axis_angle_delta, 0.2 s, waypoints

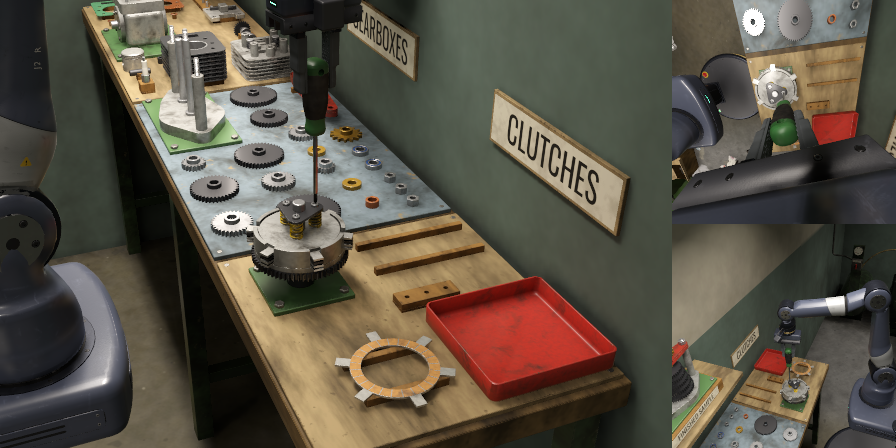R 467 101 306, -1 0 -100, 99 16 -1, 31. Base. Camera 83 -880 715, 33 79 -51, 92 -39 0

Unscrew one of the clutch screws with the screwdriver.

position: 0.1 -0.1 0.0; rotation: -0.02 0.01 -1.00 29.6; gripper: 2.1
